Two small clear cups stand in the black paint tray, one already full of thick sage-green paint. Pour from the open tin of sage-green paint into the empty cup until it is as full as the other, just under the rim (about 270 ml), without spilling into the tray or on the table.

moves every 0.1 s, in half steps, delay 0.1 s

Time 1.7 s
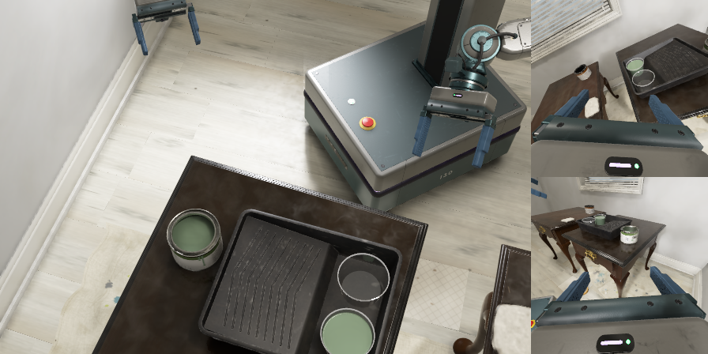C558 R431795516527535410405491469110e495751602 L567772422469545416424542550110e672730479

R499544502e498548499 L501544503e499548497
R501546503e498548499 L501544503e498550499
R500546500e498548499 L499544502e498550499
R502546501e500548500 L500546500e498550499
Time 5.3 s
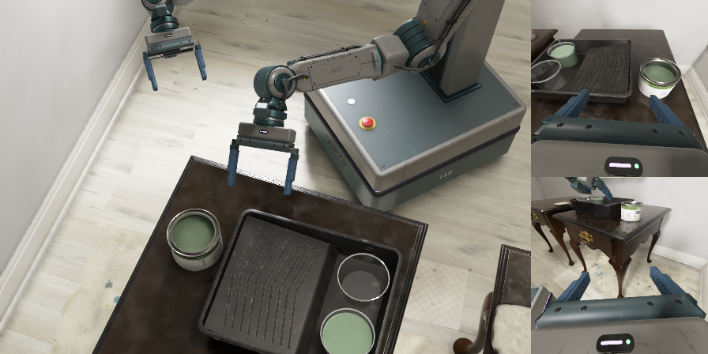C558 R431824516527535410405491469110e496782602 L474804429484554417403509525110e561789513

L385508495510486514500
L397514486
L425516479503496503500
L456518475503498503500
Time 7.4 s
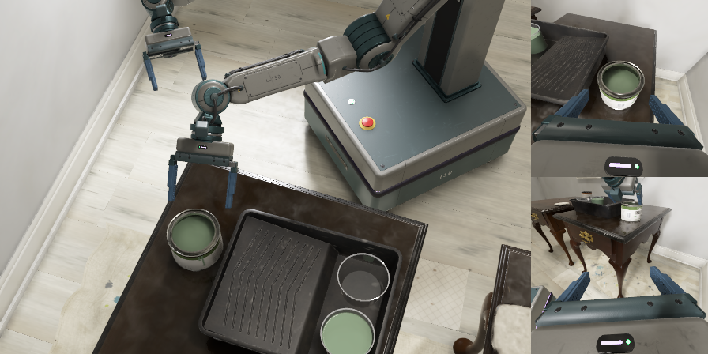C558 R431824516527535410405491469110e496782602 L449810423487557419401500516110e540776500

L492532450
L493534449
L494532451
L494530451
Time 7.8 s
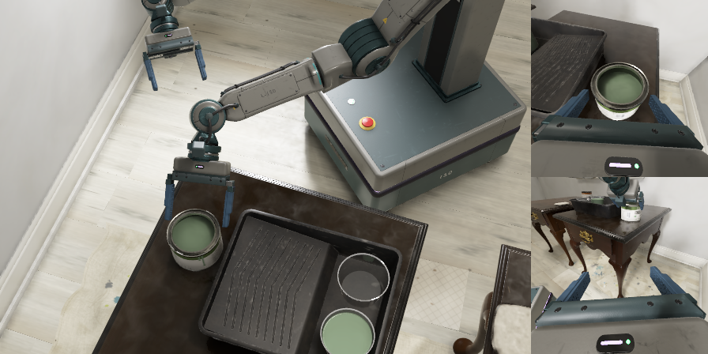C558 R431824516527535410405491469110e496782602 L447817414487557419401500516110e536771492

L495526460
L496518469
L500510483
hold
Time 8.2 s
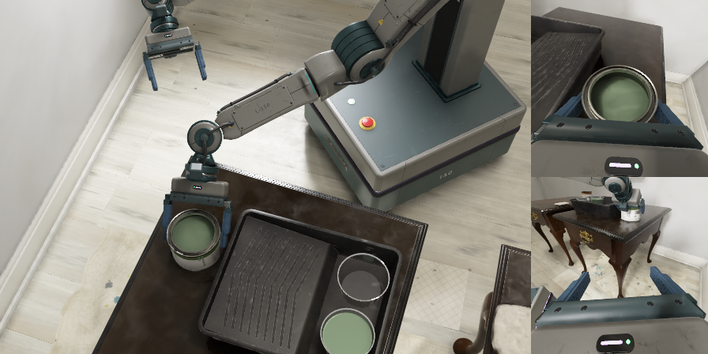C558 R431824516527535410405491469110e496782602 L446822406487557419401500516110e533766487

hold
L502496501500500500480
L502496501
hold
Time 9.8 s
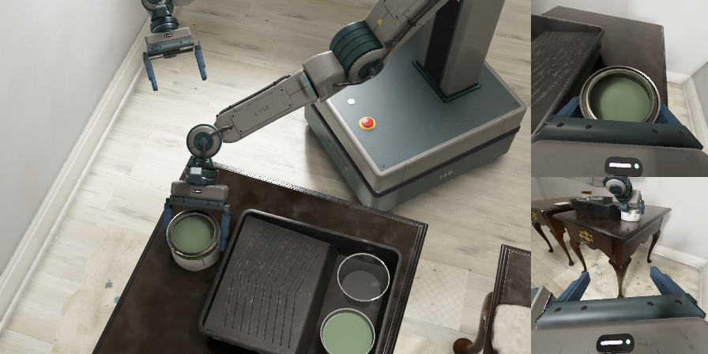C558 R431824516527535410405491469110e496782602 L446822406487558419401500516106e533766487

L502450501
L503430499
L508408501
L522396499
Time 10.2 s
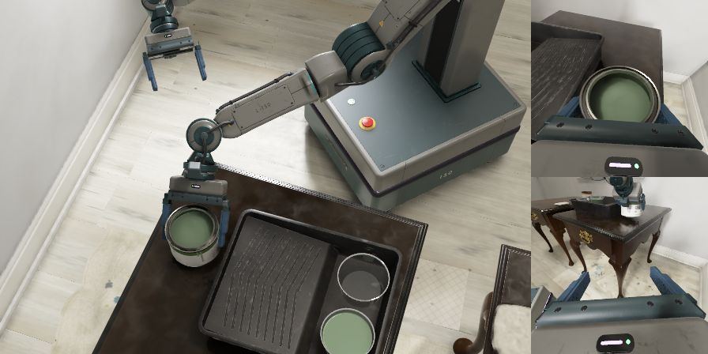C558 R431825516527535410405491469110e496782602 L446814406487558419401500516106e536769488

L548404496497502501500
L578426490497506501500
L602456484498506499500
L613476481498506499500
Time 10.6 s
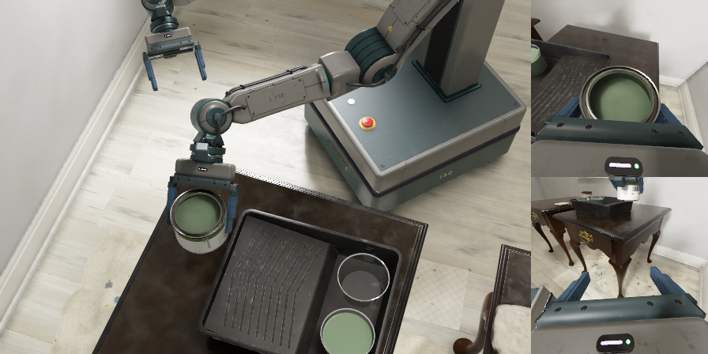C558 R431825516527535410405491468110e496782602 L455799405485558420402500518106e547778489

L618490481498506499500
L619494483497506501500
L619496483500506500500
L621496482500506500500
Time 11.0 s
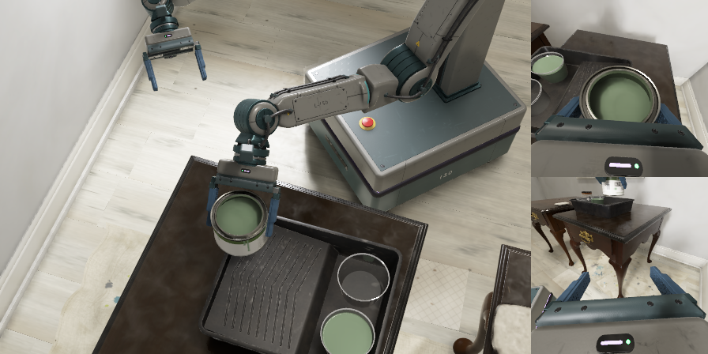C558 R431825516527535410405491469110e496782602 L476797402482557420403500522106e567787486

L619494482498508499500
L619494483500508500500
L616496485506506502500
L611496487514506503500
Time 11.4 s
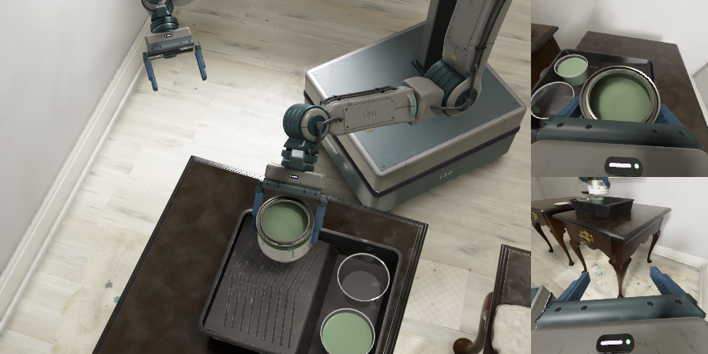C558 R431824516527535410405491468110e496782602 L498797398478558422404500527106e592790478

L602498488521504506500
L591496490530504506500
L579496494533502508500
L569496497531502507500
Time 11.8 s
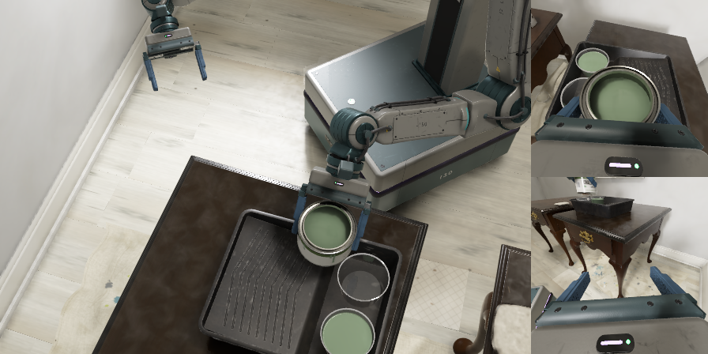C558 R431824516527535410405491468110e496782602 L515798396473568432405492530106e614782463

L558496500528500506500
L547494498524500504500
L535494498518500504500
L524494498512500502500
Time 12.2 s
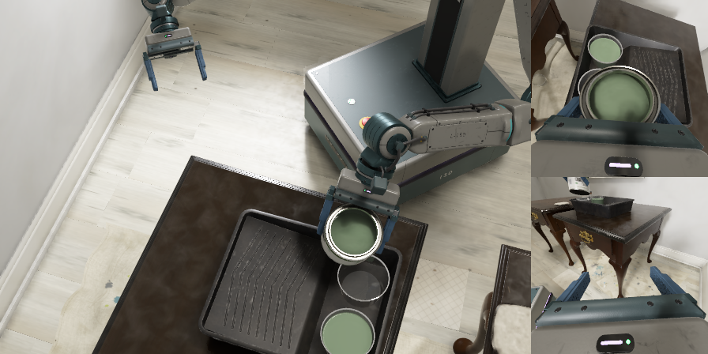C558 R431824516527535410405491469110e496782602 L525798395470578445406483528106e628771452

L513494500506500502500
hold
hold
hold
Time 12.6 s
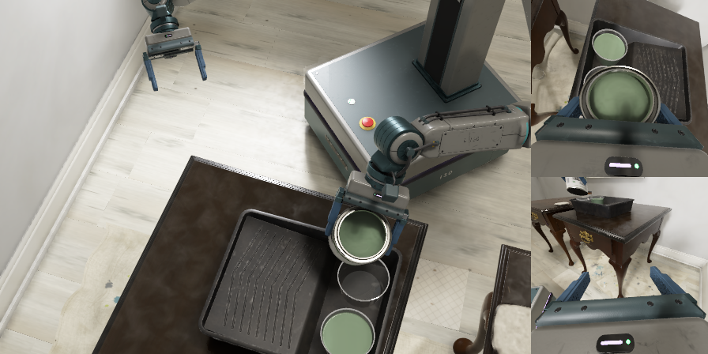C558 R431824516527535410405491469110e496782602 L527798395469580448406481528106e630768450

hold
hold
hold
hold
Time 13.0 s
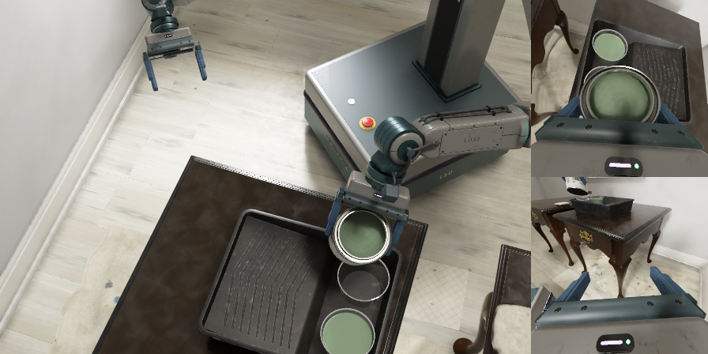C558 R431824516527535410405491469110e496782602 L527798395469580448406481528106e630768450

hold
hold
hold
hold
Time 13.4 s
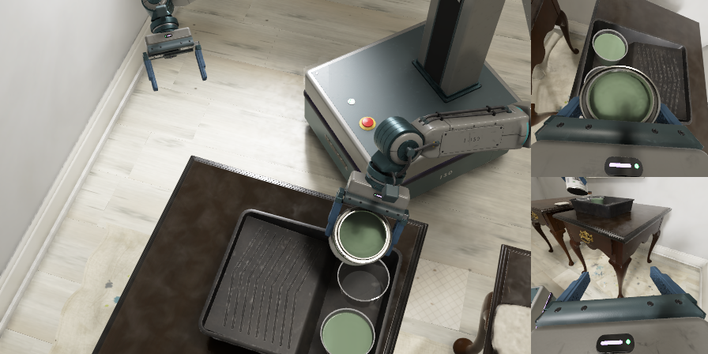C558 R431824516527535410405491469110e496782602 L527798395469580448406481528106e630768450

hold
hold
hold
hold
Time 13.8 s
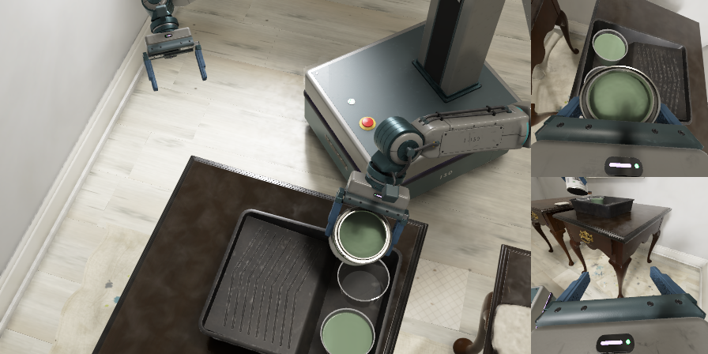C558 R431824516527535410405491469110e496782602 L527798395469580448406481528106e630768450

hold
hold
hold
hold
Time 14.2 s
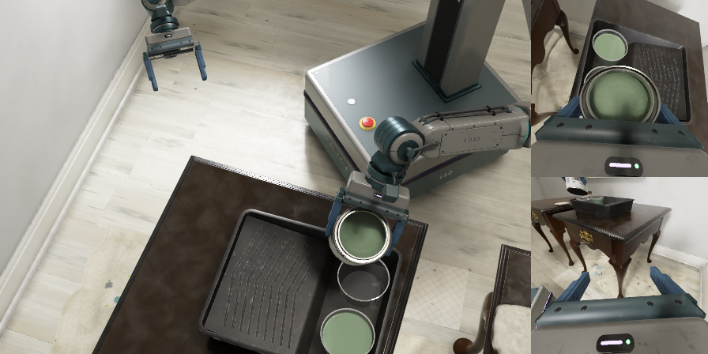C558 R431824516527535410405491469110e496782602 L527798395469580448406481528106e630768450

L502494505506500502500
L502492507512500502500
L502490507518500504500
L499490508521500506500
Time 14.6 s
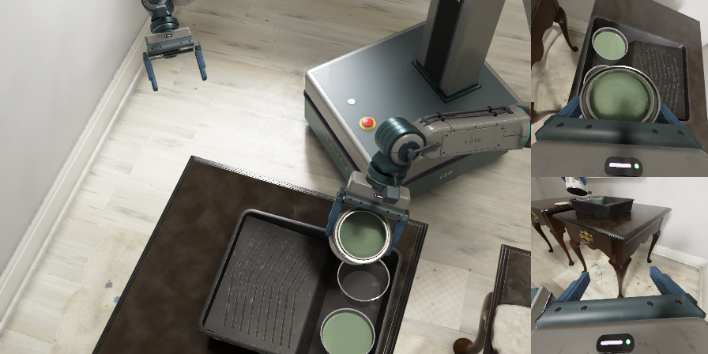C558 R431824516527535410405491469110e496782602 L527798395468582452406479527106e631766448

L500488506525500507500
L500488506526500505500
L501488504524500504500
L500490506521500506500
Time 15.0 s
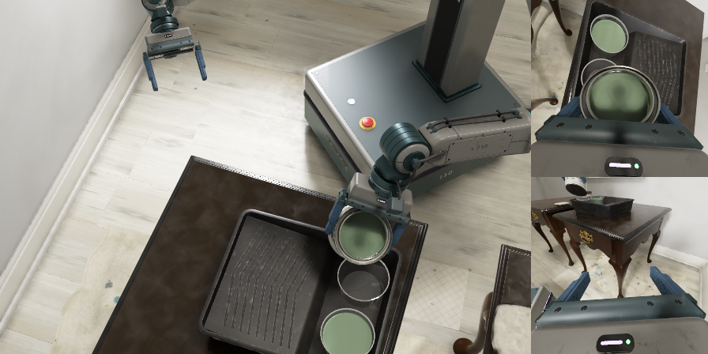C558 R431824516527535410405491469110e496782602 L527798396466587466407472523106e631761443

L502490507519500505500
L502490507518500504500
L502490507516500504500
L499490508516500504500
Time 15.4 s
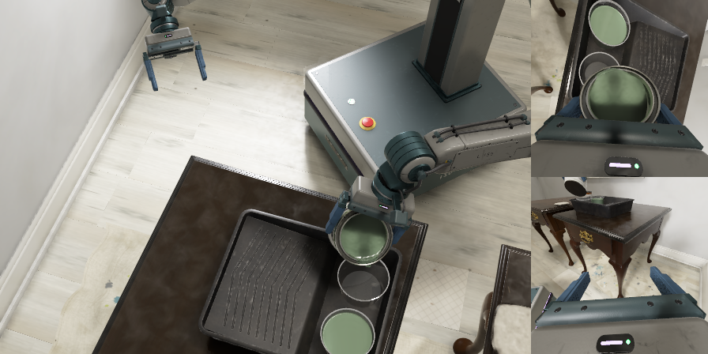C558 R431824516527535410405491469110e496782602 L527797397463590477407467519106e632757440

L499492508516500504500
L500492506515500505500
L501492504515500505500
L503492503516500504500
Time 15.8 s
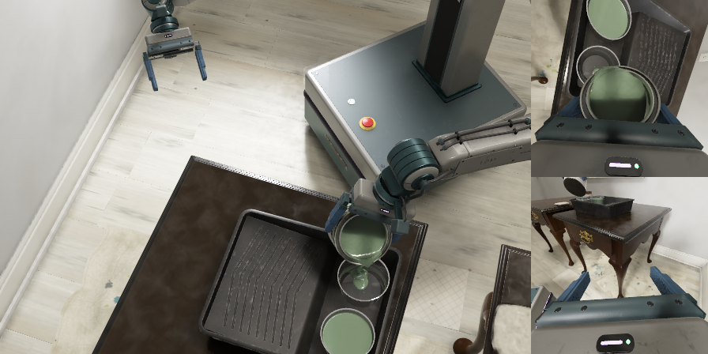C558 R431825516527535410405491469110e496782602 L526797398461591486408463515106e632755438

L501492503516500504500
L502494501516500504500
L502494501516500504500
L502494501516500504500
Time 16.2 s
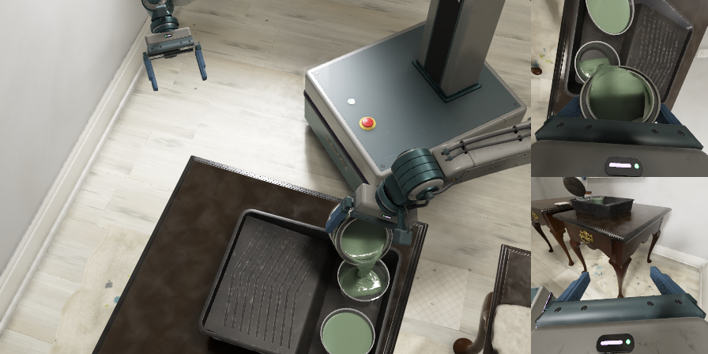C558 R431824516527535410405491469110e496782602 L527797398459591496409460511106e632753437

L502492501516500504500
L502494501516500504500
L503494499516500504500
L503496499516500504500
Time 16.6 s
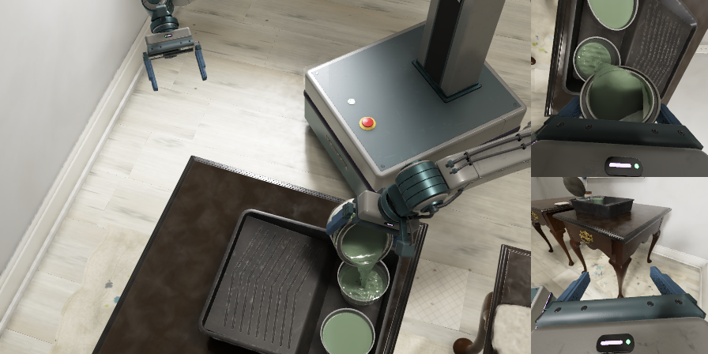C558 R431824516527535410405491469110e496782602 L527797397457590506410457507106e631753436

L503496499516500504500
L503496499516500504500
L503494499516500504500
L503496497516500504500
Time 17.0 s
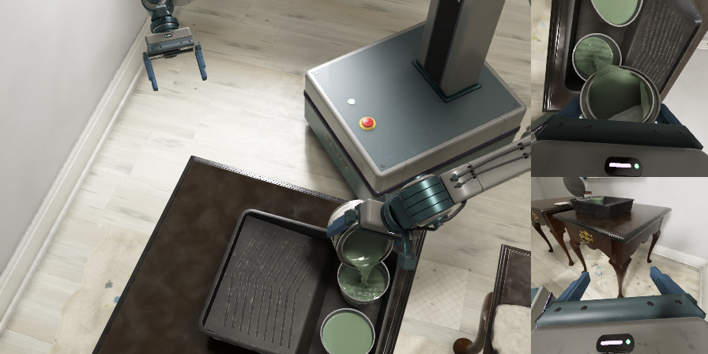C558 R431824516527535410405491469110e496782602 L527797397455588515411454502106e629753435

L503496497513500505500
L501498496511500504500
L501498496510500502500
L501496498510500502500
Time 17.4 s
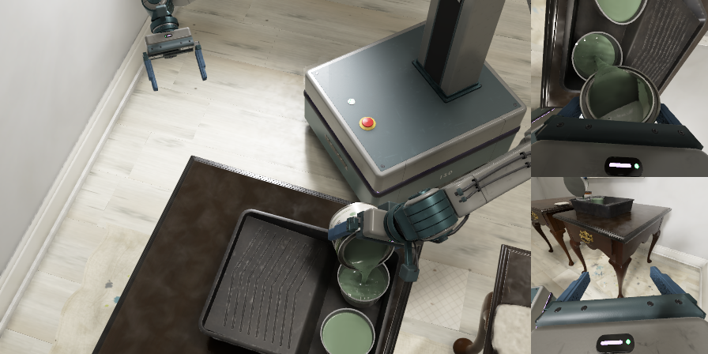C558 R431824516527535410405491469110e496782602 L527798396453585523412452498106e627753435

L502496501508500501500
L502496501506500502500
L502496501504500501500
hold
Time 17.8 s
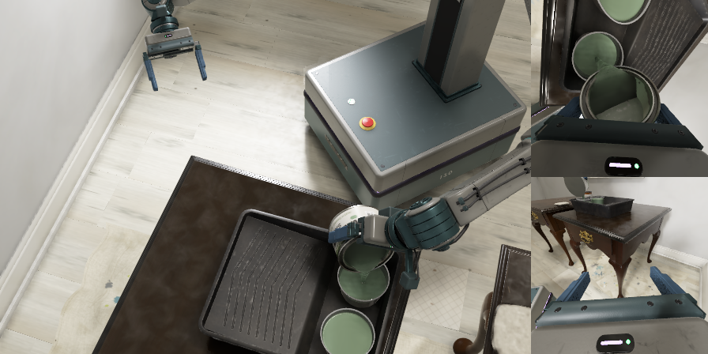C558 R431824516527535410405491469110e496782602 L527798395453584527412452496106e626753435

hold
hold
hold
hold
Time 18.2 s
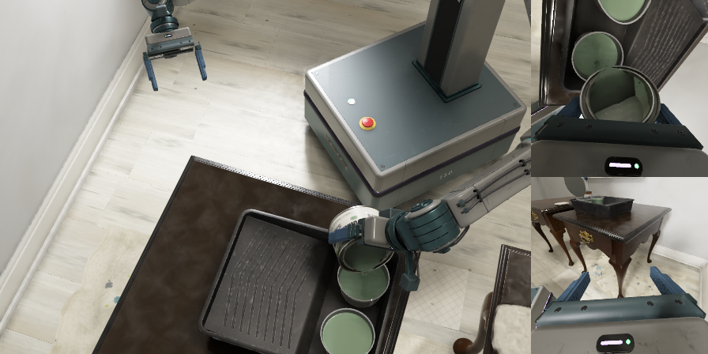C558 R431824516527535410405491469110e496782602 L527798395453584527412452495106e626753435

hold
L502496501504500501500
L503496499508500503500
L503496499509500503500
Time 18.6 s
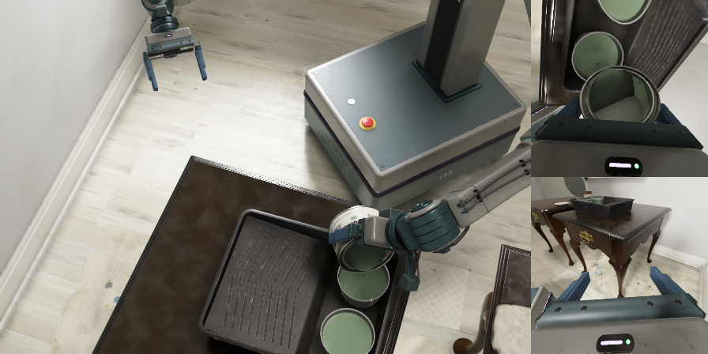C558 R431824516527535410405491469110e496782602 L527798395452583529413452495106e625754435

L503496499508500503500
L503498499508500501500
L503498499510500502500
L501496498510500502500
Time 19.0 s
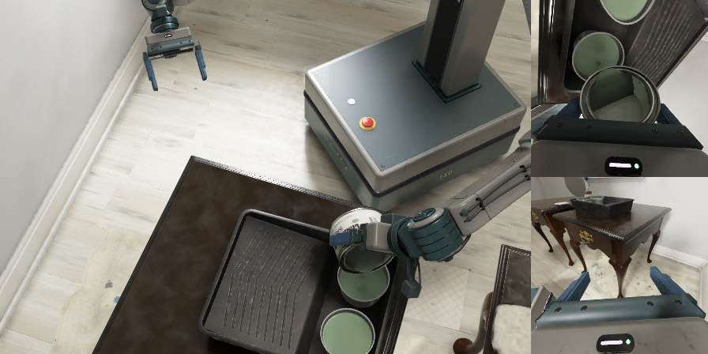C558 R431824516527535410405491469110e496782602 L527799394451581533413451492106e623754434

L501496498509500503500
L503498499508500503500
L502498501508500503500
L503498499508500501500
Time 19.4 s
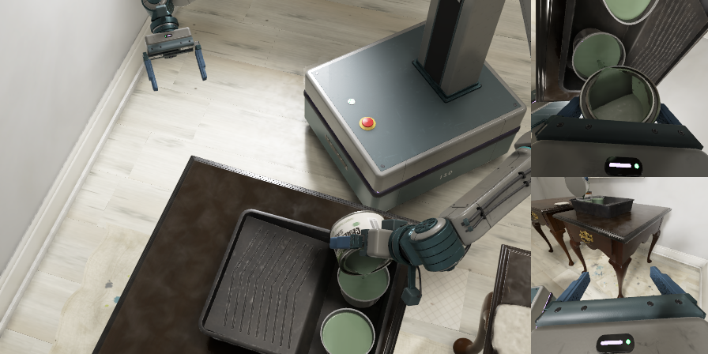C558 R431824516527535410405491469110e496782602 L528799394450578538414450489106e622755434

hold
L501494503496500499500
L499492508486500497500
L500488513474500495500
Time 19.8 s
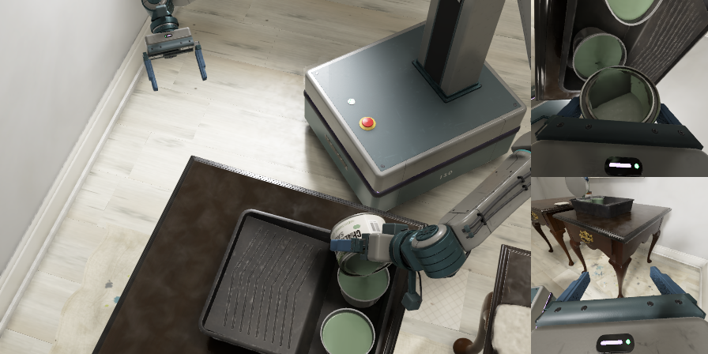C558 R431825516527535410405491469110e496782602 L527799393450577539414450488106e622755434

L498488516469500493500
L498488516464500493500
L498488516462500493500
L499490515462500493500
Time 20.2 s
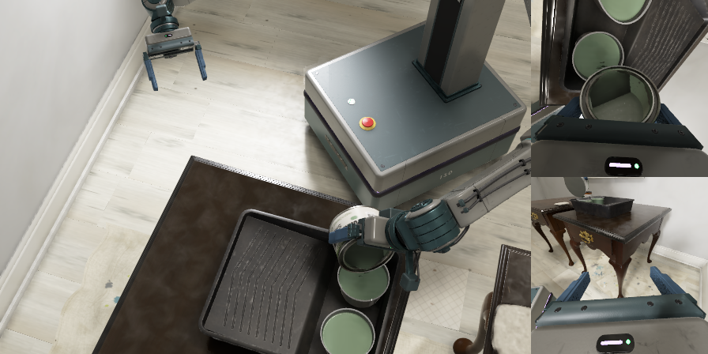C558 R431824516527535410405491469110e496782602 L527798396454586522412453498106e628753435

L500492513462500493500
L498492510464500493500
L499492508464500493500
L501494504463500491500
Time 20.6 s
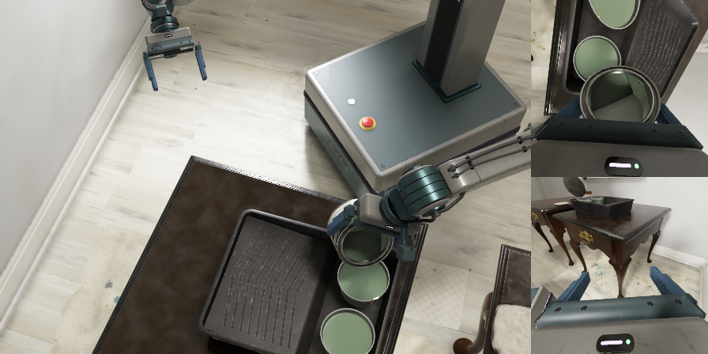C558 R431824516527535410405491469110e496782602 L527797397458591501410458509106e632753437

L502496501463500491500
L501496498469500493500
L501496498478500496500
L503496499486500497500
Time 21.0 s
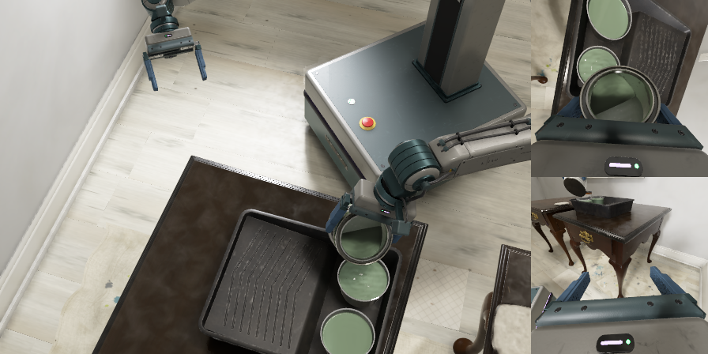C558 R431824516527535410405491469110e496782602 L527797397462591481408465517106e632757439

L502496501
hold
hold
hold
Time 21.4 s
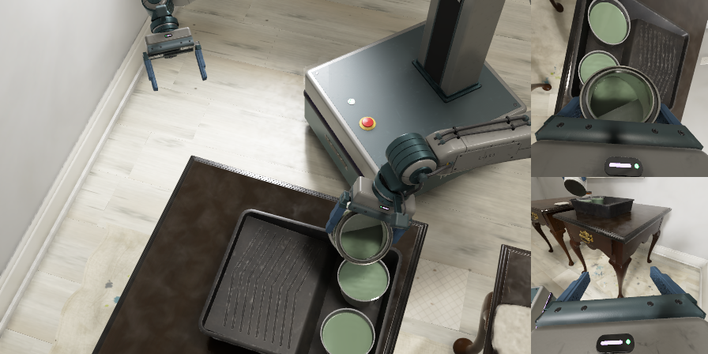C558 R431824516527535410405491469110e496782602 L527797397463590477408467519106e632757440

hold
hold
L499496504
hold
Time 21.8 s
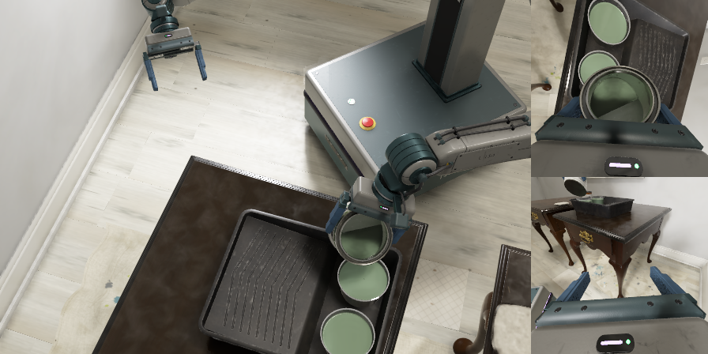C558 R431824516527535410405491469110e496782602 L527797397463590477408467519106e632757440

hold
hold
hold
hold
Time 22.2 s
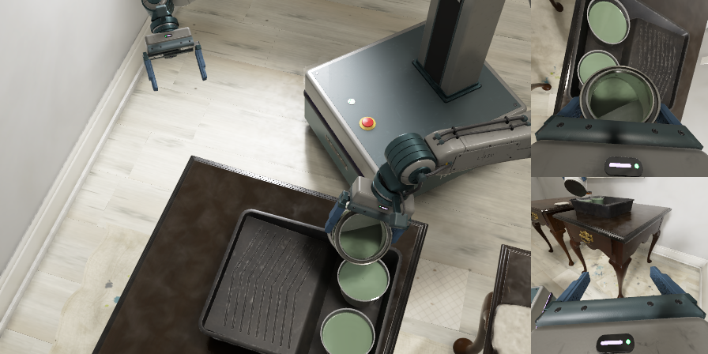C558 R431824516527535410405491469110e496782602 L527797397463590478408467519106e632758440

hold
L502494501494500500500
L502494501486500497500
L503494499476500496500
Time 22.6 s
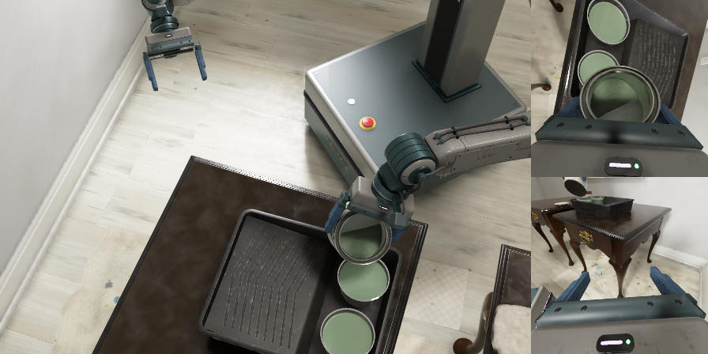C558 R431824516527535410405491469110e496782602 L527797397463590476408467519106e632758441

L503494497470500494500
L503496497465500492500
L501498496463500491500
L502500494462500493500
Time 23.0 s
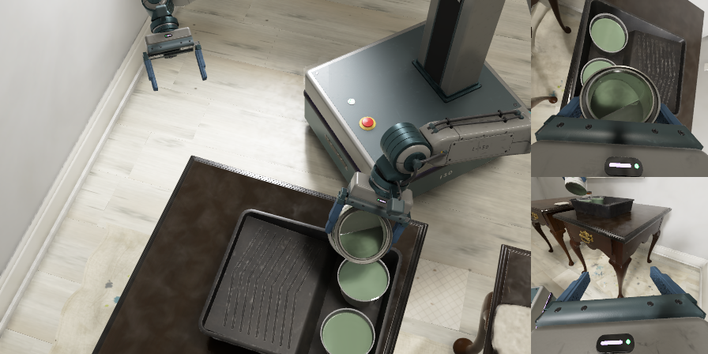C558 R431824516527535410405491469110e496782602 L527797396467585459406476525106e630765446

L502500494462500493500
L503502492462500493500
L502504494462500493500
L495504496464498493500
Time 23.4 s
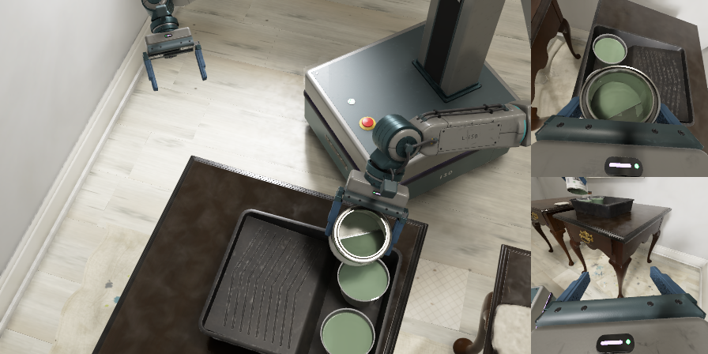C558 R431824516527535410405491469110e496782602 L527798394471574440405487530106e628773455

L479502499467498492500
L445496506472498494500
L410492514479498494500
L384490522484496496500
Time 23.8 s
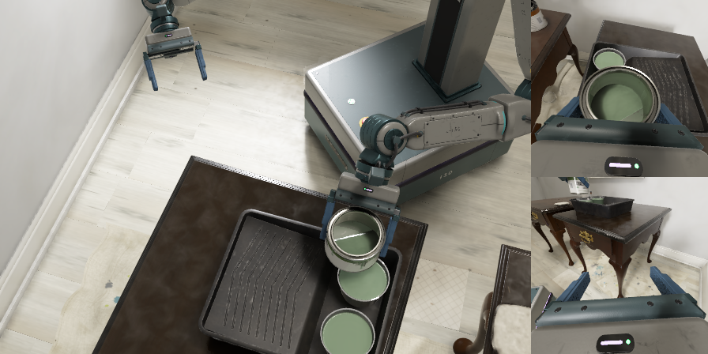C558 R431824516527535410405491469110e496782602 L521799394474562426405497530106e615785468

L374490525488496498500
L372490524492494499500
L373492522496492501500
L373494522499492502500
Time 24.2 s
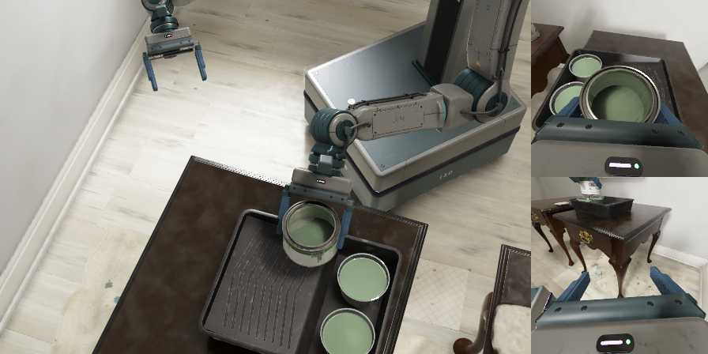C558 R431824516527535410405491469110e496782602 L499798398478557421404500527106e586790481

L373494522500492500500
L373494522500494500500
L374494520499494502500
L374496520499494502500
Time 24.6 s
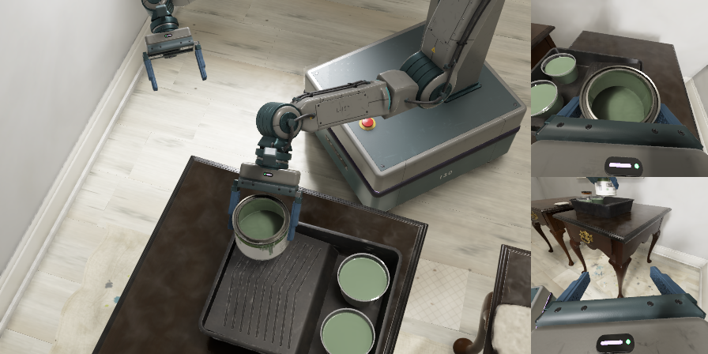C558 R431824516527535410405491469110e496782602 L475798401483557420402501522106e561785487

L375500521501492503500
L384518520502492501500
L400544517502494501500
L432574512
